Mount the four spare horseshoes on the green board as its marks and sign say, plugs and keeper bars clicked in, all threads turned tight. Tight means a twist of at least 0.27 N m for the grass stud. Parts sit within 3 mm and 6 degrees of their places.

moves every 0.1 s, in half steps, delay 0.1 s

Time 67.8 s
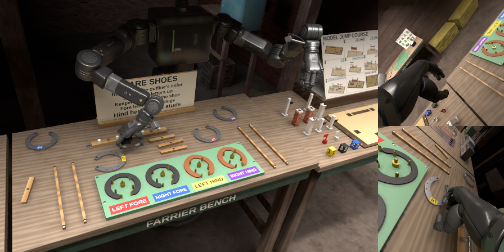C536 R455719502500600500405500470019t517523607i517570607m506544574r490540567l479539560e411643534 L636656548500600500493500600034t515478625i523429625m507428626r490460566l479461560e627659629

R460510468
R467530474
R482534488e504508499
R494524499500500500500e507500495
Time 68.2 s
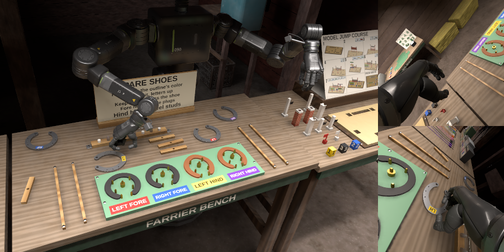C536 R449720497500600500404500471019t517523607i517570607m506544574r490540567l479539560e408642535 L636656548500600500493500600034t515478625i523429625m507428626r490460566l479461560e627659629

Re505500497
hold
hold
hold
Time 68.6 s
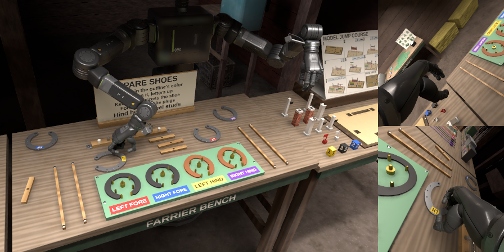C536 R448723496500600500404500471019t517523607i517570607m506544574r490540567l479539560e409643535 L636656548500600500493500600034t515478625i523429625m507428626r490460566l479461560e627659629

R500508502
R500520502
R499528504
R497530503500502502500
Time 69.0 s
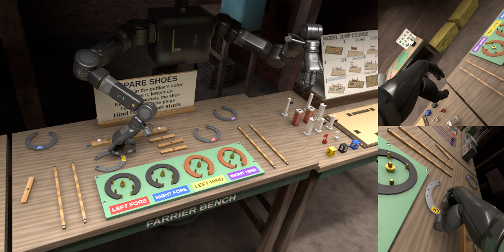C536 R448726496500600500404500471019t517523607i517570607m506544574r490540567l479539560e409644535 L636656548500600500493500600034t515478625i523429625m507428626r490460566l479461560e627659629

R498528502
R500526502
R500520502
R500514502
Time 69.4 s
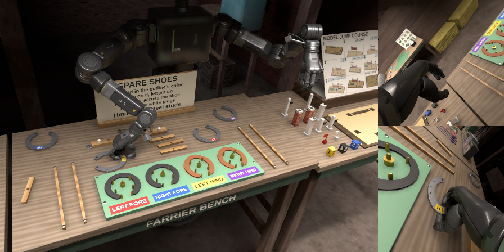C536 R448732496499600500404499472019t517523607i517570607m506544574r490540567l479539560e411647534 L636656548500600500493500600034t515478625i523429625m507428626r490460566l479461560e627659629

hold
hold
hold
Rt501505500i500496501
hold
